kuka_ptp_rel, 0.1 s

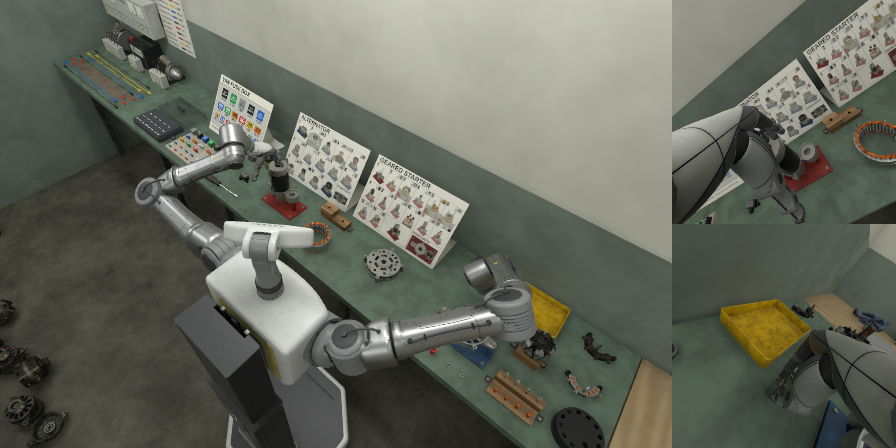R joints 96 64 -121 85 -109 63 -59, 667 -439 43, 10 3 -99, 33 -94 0, 7, tips 16 34 134, 17 67 135, 7 48 71, -11 45 63. L joints -10 85 43 138 87 -89 42, 432 457 305, 0 0 -100, -100 0 0, 104, tips 9 10 133, 25 -112 135, 6 -113 135, -11 -113 131. Torso joints 704. Base. Camera -216 -444 1254, 50 43 -76, 67 -75 2

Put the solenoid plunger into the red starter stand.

R: PTP_REL {A1 0.68, A2 0.46, A3 0.11, A4 0.41, A5 0.25, A6 0.40, A7 -0.64}
R: GRIP(0.0)
R: SET_middle({middle_x 0.0, middle_y 0.0, middle_z -1.0})
R: SET_ring({ring_x 0.0, ring_y 0.5, ring_z -1.0})
L: PTP_REL {A1 -0.02, A2 -0.05, A3 0.05, A4 0.03, A5 0.00, A6 -0.03, A7 -0.02}
